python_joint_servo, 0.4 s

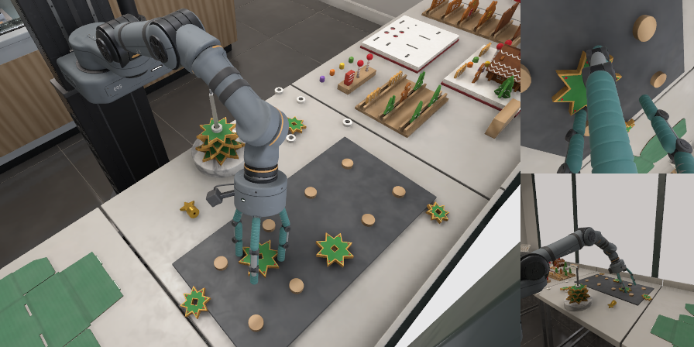R joints -6 6 61 57 -42 57 -97, 787 -82 33, 27 -34 -90, 96 18 22, 90. Torso joints 711. Base. Camera 1048 -294 725, -48 42 -77, 69 72 -3
arm.servo_j([-0.109, 0.104, 1.067, 0.989, -0.739, 0.996, -1.696])
arm.gripper.move(0.090)
torso.move(0.711)
base.move(0.000, 0.000, 0.000)

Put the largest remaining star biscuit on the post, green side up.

arm.servo_j([-0.110, 0.105, 1.066, 0.992, -0.741, 0.993, -1.693])
arm.gripper.move(0.072)
